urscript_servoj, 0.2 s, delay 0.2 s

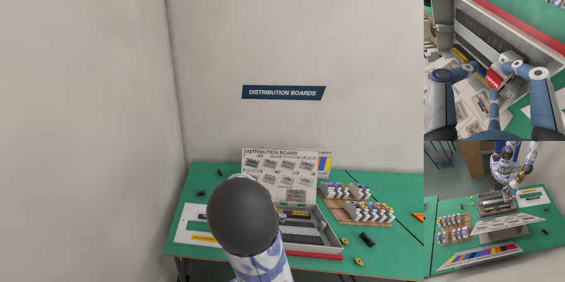R joints -65 24 -62 136 -29 27 -53, 407 -83 88, 18 -54 -82, 13 84 -53, 56, tips 0 -40 146, 27 7 143, -35 20 146. Torso joints 522. Base. Camera 28 159 720, 86 6 -51, 7 -100 0
servoj([-1.1398, 0.4216, -1.0823, 2.3804, -0.5132, 0.4739, -0.9201])
rq_move(154)
set_thumb([0.000, -0.040, 0.146])
set_index([0.027, 0.007, 0.143])
set_middle([-0.035, 0.020, 0.146])
set_torso([0.522])
set_base([0.000, 0.000, 0.0000])

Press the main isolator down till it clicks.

servoj([-1.1824, 0.4017, -1.1262, 2.3861, -0.5391, 0.4824, -0.9006])
rq_move(108)
set_thumb([0.000, -0.039, 0.146])
set_index([0.054, 0.041, 0.147])
set_base([0.000, 0.000, -0.0004])
